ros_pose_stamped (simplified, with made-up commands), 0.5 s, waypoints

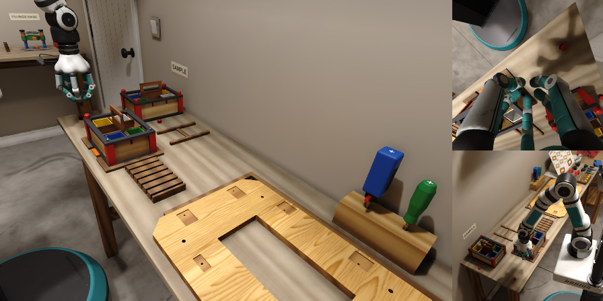R 398 30 137, 0 -1 -100, 98 -18 0, 24, tips 0 -20 146, 19 -6 147, 12 16 147, -12 16 146, -19 -6 146. Base. Camera 19 -942 484, 68 53 -51, 64 -77 7
pose: {position: {x: 0.3977, y: 0.0303, z: 0.1371}, orientation: {x: 0.767, y: 0.642, z: -0.003, w: 0.003}}
gripper: {position: 0.0236}
thumb: {thumb_x: 0.0000, thumb_y: -0.0200, thumb_z: 0.1463}
index: {index_x: 0.0186, index_y: -0.0059, index_z: 0.1466}
middle: {middle_x: 0.0117, middle_y: 0.0160, middle_z: 0.1468}
ring: {ring_x: -0.0117, ring_y: 0.0157, ring_z: 0.1465}
little: {little_x: -0.0189, little_y: -0.0062, little_z: 0.1463}
base: {forward: 0.0000, left: 0.0000, turn_left: 0.000}

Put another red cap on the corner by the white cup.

pose: {position: {x: 0.4277, y: 0.1414, z: 0.1050}, orientation: {x: 0.767, y: 0.642, z: 0.000, w: 0.000}}
gripper: {position: 0.0249}
thumb: {thumb_x: 0.0000, thumb_y: -0.0204, thumb_z: 0.1463}
index: {index_x: 0.0196, index_y: -0.0058, index_z: 0.1468}
middle: {middle_x: 0.0123, middle_y: 0.0167, middle_z: 0.1470}
ring: {ring_x: -0.0116, ring_y: 0.0159, ring_z: 0.1467}
little: {little_x: -0.0199, little_y: -0.0064, little_z: 0.1465}
